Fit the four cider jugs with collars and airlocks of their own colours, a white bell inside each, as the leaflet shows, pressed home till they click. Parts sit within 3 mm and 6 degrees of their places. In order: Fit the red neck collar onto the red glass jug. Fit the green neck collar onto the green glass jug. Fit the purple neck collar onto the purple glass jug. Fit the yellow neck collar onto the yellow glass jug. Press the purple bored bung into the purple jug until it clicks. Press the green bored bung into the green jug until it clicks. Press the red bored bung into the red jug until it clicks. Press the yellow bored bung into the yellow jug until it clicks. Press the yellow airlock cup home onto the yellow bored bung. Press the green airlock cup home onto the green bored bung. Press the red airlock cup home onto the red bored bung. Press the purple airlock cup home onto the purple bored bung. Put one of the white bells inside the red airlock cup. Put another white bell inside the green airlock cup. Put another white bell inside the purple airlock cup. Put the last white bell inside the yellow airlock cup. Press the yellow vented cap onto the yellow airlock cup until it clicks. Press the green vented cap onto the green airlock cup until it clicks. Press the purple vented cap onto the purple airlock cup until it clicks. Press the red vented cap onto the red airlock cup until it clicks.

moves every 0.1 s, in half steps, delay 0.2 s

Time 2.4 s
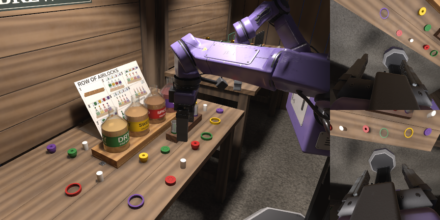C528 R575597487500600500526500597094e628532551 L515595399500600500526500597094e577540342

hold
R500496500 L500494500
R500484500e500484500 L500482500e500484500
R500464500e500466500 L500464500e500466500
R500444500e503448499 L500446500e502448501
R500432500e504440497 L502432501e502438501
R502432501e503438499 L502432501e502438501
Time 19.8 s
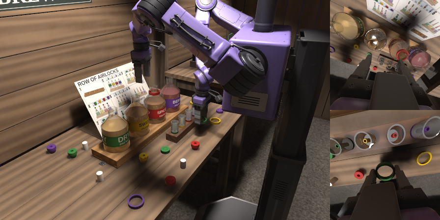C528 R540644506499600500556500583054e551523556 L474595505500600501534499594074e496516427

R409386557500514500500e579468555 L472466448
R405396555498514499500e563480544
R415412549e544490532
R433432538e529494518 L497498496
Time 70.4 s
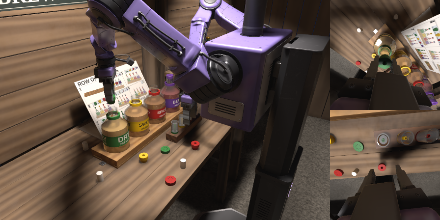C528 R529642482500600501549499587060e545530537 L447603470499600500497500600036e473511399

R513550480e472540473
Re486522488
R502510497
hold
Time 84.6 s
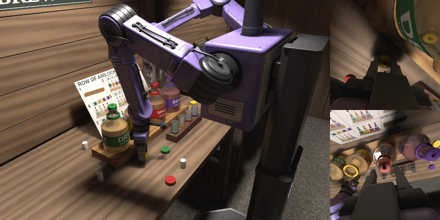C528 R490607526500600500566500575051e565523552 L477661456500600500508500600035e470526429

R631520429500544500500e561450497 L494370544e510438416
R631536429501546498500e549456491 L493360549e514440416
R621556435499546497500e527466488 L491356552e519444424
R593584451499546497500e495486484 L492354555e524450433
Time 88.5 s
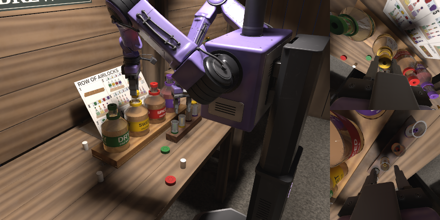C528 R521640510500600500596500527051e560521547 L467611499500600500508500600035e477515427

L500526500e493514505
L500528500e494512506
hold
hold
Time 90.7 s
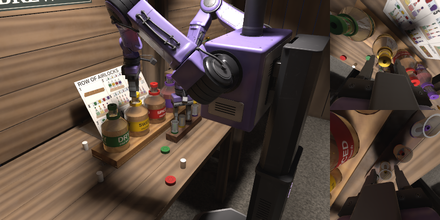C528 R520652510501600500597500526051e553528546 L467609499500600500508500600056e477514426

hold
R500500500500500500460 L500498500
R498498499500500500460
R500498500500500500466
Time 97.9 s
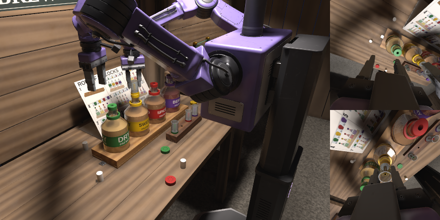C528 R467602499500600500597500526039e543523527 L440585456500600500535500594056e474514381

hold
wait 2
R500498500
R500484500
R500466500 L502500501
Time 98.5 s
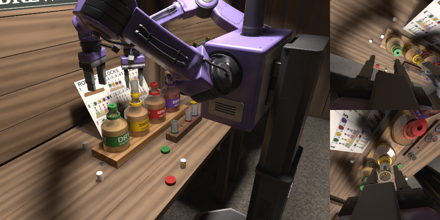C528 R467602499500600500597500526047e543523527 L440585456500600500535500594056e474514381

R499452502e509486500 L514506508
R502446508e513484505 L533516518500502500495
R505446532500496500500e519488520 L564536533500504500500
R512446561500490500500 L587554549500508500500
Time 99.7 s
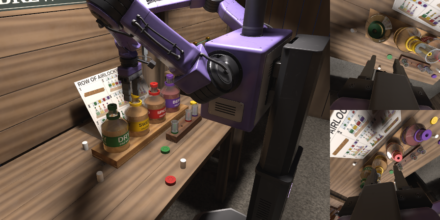C528 R472579530499600500591501542047e556518541 L472606474499600499545501589051e473511401

R513470551 L617580565503512499500e516514623
L617582565501512498500e523520627
L614584566501512498500e531528629
L614586566501512498500e537538631
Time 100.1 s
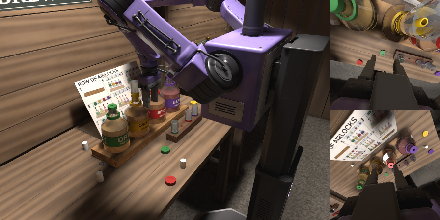C528 R475573540500600500589500546047e558518544 L490618484499600499550501586051e475512418

L605588563503512499500e541546624
L592590556502510501500e541552612
L568580542e533548589
L543568529e524542564
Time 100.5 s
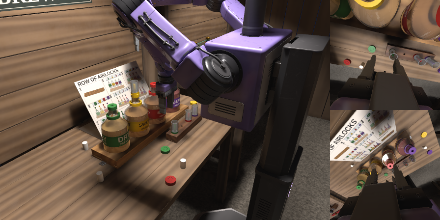C528 R475573541500600500589500547047e558518544 L505631493500600499555501583051e481518437

L521546516e514528537
L510528508e505516519
Le502506508
hold
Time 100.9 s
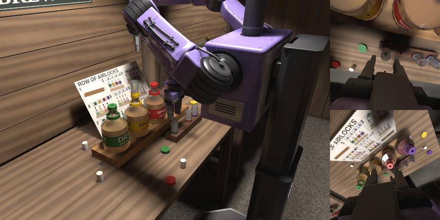C528 R475573541500600500589500546047e558518544 L511640496499600500557501582051e484524445

hold
hold
L500512500
L501526498501502498500
L501548498
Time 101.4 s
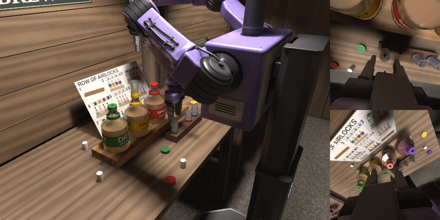C528 R475573541500600500589500546047e558518544 L511640497499600500557500582051e484524446

L501562498
L500562500500500500500
L500552500
L500534500
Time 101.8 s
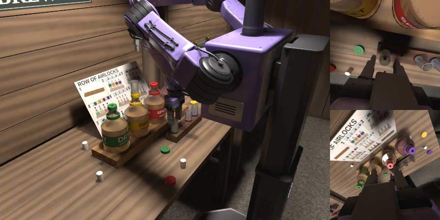C528 R475573541500600500589500546047e558518544 L511648496500600500557500582051e485528449

L500518500
hold
hold
hold
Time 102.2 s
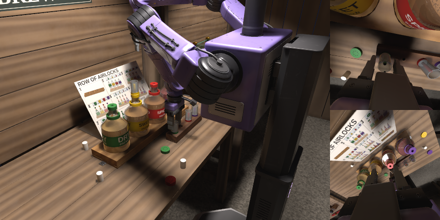C528 R475573541500600500589500546047e558518544 L511652496500600500557500582051e486531452

L500500500500500500460
L500500500500500500460
L500500500500500500461
hold
hold
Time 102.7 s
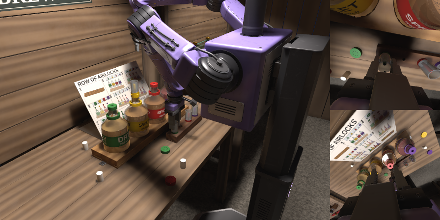C528 R475573540500600500589500546047e558518544 L511652496500600500557500582034e486531452

hold
L500482500
L500464500e492480482
L500444500e491468472
L499434497e487462465
L486428492
L469424485
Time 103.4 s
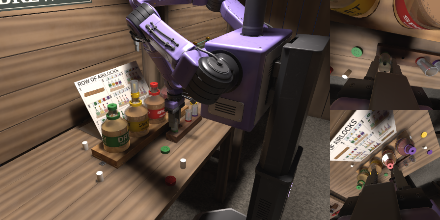C528 R475573541500600500589500546047e558518544 L511647496500600500557500582034e485527449

L446412477
L428400469e459452404
L416390465e457452389
L411386462e460458382
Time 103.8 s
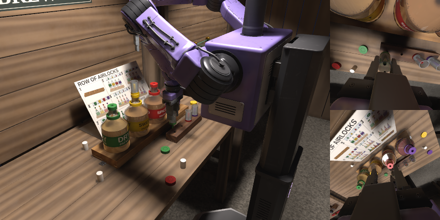C528 R475573541500600500589500546047e558518544 L505634494500600500557500582034e481520439

L410384461e469462382
L408384460e477466384
L408384460e484472388
L406384459e490478394
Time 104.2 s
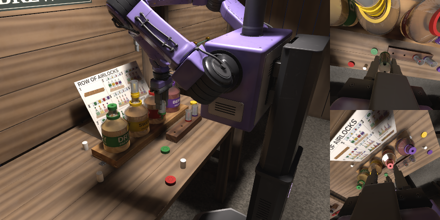C528 R475573540500600500589500547047e558518544 L493619489500600501557499582034e475514421

L404386458
L401390456
L396394456
L393400454e500498427
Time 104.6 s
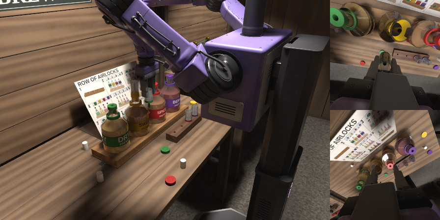C528 R475573540500600500589500546047e558518544 L480602483500600501557500582034e474511405

L388416454e496506438
L386436455e490514449
L387472456e484524463
L396504460e478530474
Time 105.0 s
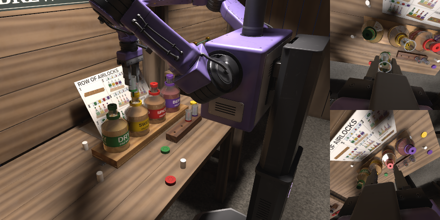C528 R475573540500600500589500546047e558518544 L464587477500600501557499582034e474511395

L421530470
L449542481
L474536490
hold
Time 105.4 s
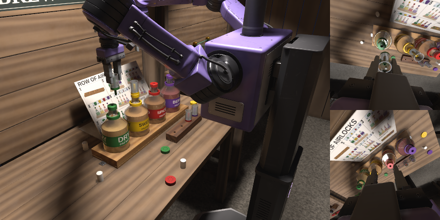C528 R475573540500600500589500546047e558518544 L449587471500600500557500582034e471515392

hold
L500504500
hold
hold
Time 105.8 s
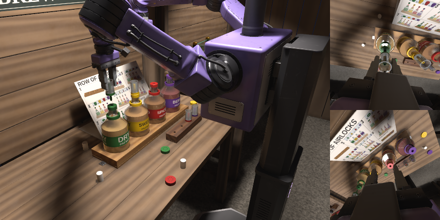C528 R475573541500600500589500546047e558518544 L447591470500600500557500582034e470516392

hold
hold
L503512499
L503526499
L503534499
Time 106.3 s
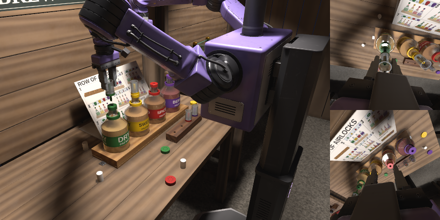C528 R475573540500600500589500546047e558518544 L447592470500600500557500582034e470516392

L501534498
L501524498
hold
hold
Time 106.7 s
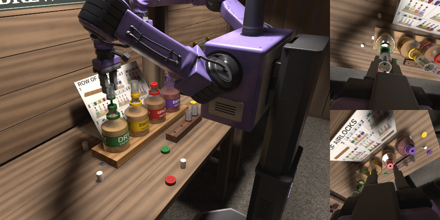C528 R475573541500600500589500546047e558518544 L447596470500600500557500582034e469517392

hold
hold
L500510500
L500522500
L500532500
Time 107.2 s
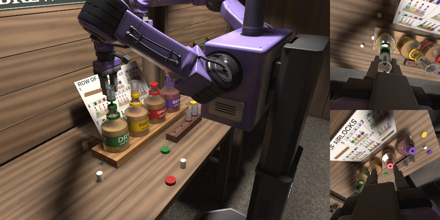C528 R475573540500600500589500546047e558518544 L447597470500600500557500582034e469518392

L500538500e488518505
L500536500
L500532500
L500526500
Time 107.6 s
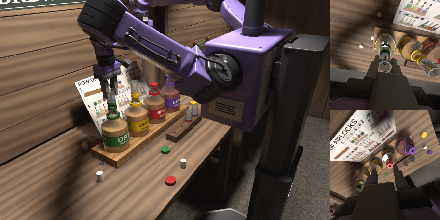C528 R475573541500600500589500546047e558518544 L447602470500600500557500582034e467519393

L500528500
hold
hold
L498528499
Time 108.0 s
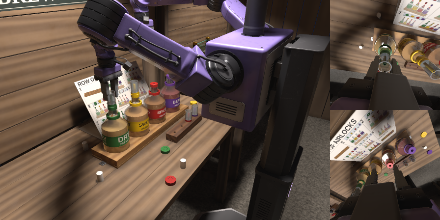C528 R475573540500600500589500547047e558518544 L448603470499600500557500582034e467520393

R495502502
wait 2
R495502502500500500500 L498516499
L501506498
L500500500
L500496500
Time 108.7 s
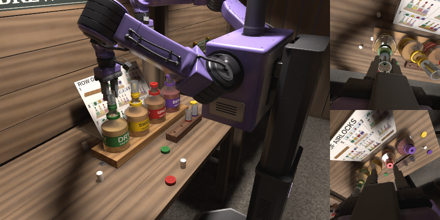C528 R475573540500600500589500547047e559518544 L448603470499600500557500582034e467520393

hold
hold
hold
hold
R515512497 L500496500500500500513
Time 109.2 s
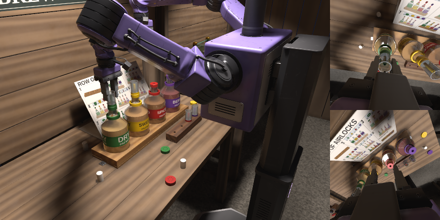C528 R475573540500600500589500546047e559518544 L447603470500600500557500582034e467520393

R533526491500502500504
R562552484500506500500e553494536 L501496498
R584576476500508500500e568496547 L501496498
R601594471500510500500e576500552 L501488498
R607602468500512500500e577502550 L500474500
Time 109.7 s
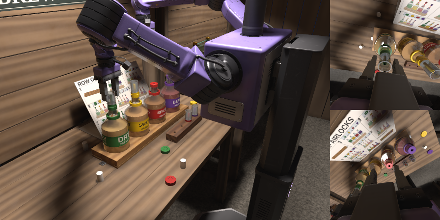C528 R479577539500600500589500545051e564517548 L447602470500600500557500582047e467520393

R613606466498512499500 L500454500
R613608466498512499500 L500438500e512482491
R613608466498512499500 L497420494e518478485
R611610466498510499500 L492410489e520478481
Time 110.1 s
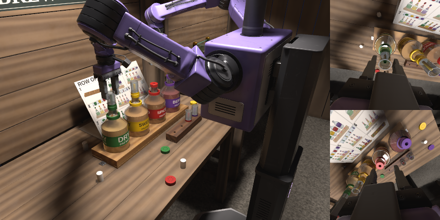C528 R495592535500600501592500540051e576517555 L447598470500600500557500582047e469518392

R609610465500512500500 L489416487e519480483
R608612466500510500500 L489434487
R604616466500512500500e526524524 L493458492
R598618468498512499500e512530520
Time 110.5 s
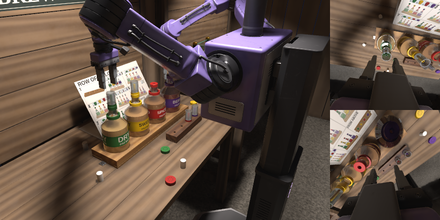C528 R511609530500600500594500534051e583520559 L446586469500600500557500582047e471515389

R583622471498512499500e492536518
R566622475498510499500e475542516 L498498499
R545606481 L498500499500498500500
R527584488
